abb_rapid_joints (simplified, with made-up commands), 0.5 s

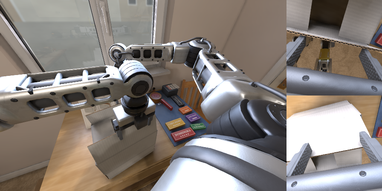R joints 102 53 -98 102 -78 93 60, 427 -240 300, -11 2 -99, -20 -98 0, 90. L joints 98 -17 -89 92 92 -89 98, 270 -168 299, 11 -2 -99, -20 -98 0, 100. Torso joints 476. Base. Head -42 38. Camera 104 -58 602, 59 -53 -62, -67 -74 0
T_ROB_R: MoveAbsJ [101.5,52.6,-98.0,101.7,-77.6,92.8,60.2], v10, fine, tool0;
T_ROB_R: g_MoveTo 90.0;
T_ROB_L: MoveAbsJ [98.3,-17.2,-88.5,92.4,91.7,-89.4,98.4], v10, fine, tool0;
T_ROB_L: g_MoveTo 100.1;
Set_torso [475.7];
Set_base [0.0,0.0,0.0];
Set_head [-41.9,38.0];

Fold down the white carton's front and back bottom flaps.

T_ROB_R: MoveAbsJ [96.3,52.2,-99.2,103.7,-70.1,91.8,68.5], v150, fine, tool0;
T_ROB_L: MoveAbsJ [100.1,-12.4,-98.6,104.4,72.8,-81.3,102.5], v150, fine, tool0;
